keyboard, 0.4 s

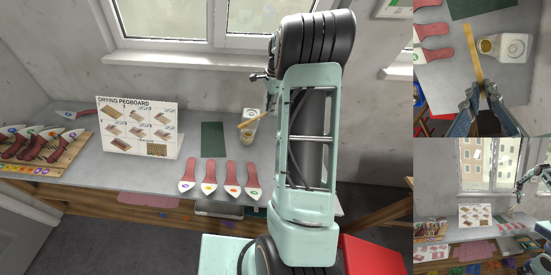R 288 495 601, 16 99 1, -5 0 100, 13. Base. Head 6 49. Camera 763, 0 75 66, 100 0 0

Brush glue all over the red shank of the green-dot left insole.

> a7 w16 i1 e1 l17 x4
